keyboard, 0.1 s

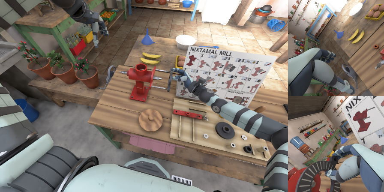R 150 436 450, -97 -1 23, 23 5 97, 38, tips 11 17 104, 20 68 105, 6 68 105, -9 36 47. L -184 261 485, 0 100 0, -23 0 -97, 81, tips 13 10 103, 18 -89 104, 3 -89 105, -11 -90 102. Base. Camera 607, 0 82 57, 100 0 0

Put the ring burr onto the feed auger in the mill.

R> a2 x15
